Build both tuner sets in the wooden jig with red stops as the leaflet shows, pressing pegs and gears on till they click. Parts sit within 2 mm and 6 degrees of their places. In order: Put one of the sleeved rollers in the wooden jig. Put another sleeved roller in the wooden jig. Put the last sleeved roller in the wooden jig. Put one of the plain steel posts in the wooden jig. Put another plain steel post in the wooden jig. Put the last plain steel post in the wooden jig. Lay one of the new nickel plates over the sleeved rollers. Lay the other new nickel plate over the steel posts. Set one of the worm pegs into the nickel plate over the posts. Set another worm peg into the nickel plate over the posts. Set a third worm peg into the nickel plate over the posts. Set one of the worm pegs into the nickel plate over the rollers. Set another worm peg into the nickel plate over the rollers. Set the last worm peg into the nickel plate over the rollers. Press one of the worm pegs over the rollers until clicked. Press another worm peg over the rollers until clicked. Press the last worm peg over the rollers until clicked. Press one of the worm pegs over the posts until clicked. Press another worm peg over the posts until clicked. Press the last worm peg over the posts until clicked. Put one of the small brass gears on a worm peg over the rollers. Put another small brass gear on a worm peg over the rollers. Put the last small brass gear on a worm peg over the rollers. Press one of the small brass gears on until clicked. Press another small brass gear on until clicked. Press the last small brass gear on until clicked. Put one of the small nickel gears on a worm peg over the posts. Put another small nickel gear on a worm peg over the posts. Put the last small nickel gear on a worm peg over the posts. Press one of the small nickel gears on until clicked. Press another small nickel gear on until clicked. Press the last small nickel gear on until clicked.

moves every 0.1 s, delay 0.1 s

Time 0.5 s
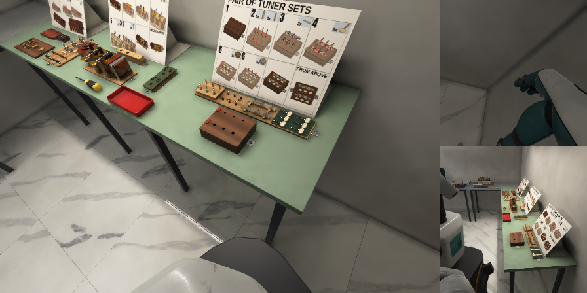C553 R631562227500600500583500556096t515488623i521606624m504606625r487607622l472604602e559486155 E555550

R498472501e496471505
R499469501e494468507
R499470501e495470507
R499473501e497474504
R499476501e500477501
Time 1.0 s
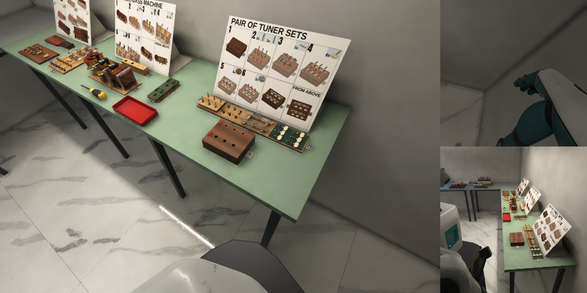C552 R635561229501600500583499556096t515488623i521606624m504606625r487607622l472604602e560484162 E555550

R499477501e501477500
R499474501e499474502
R499473501e499473503
R499474501e499474503
R499476501e501477501
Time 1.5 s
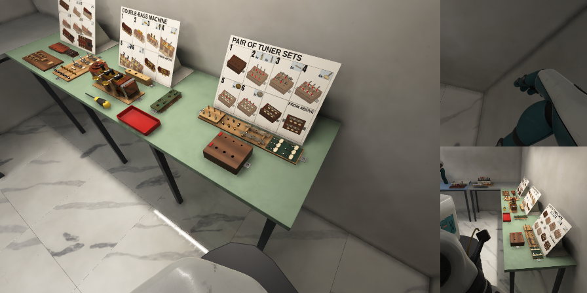C551 R639562232500600500583500556096t515488623i521606624m504606625r487607622l472604602e562483167 E555550

R500476501e501477500
R500476501e501477499
R499476501e502478498
R499475501e502478497
R499475501e502477497
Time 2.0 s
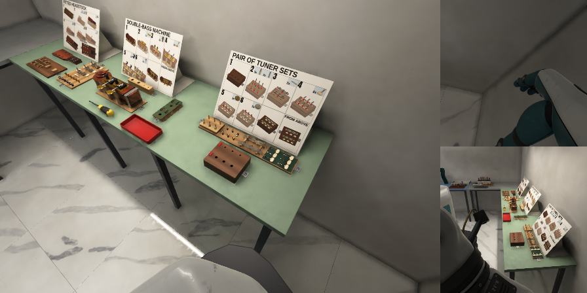C550 R641563233500600500583499556096t515488623i521606624m504606625r487607622l472604602e565483170 E555550

R499476501e502478497
R499477501e502479497
R499476501e502479497
R499478501e504480496
R499482501e506483493
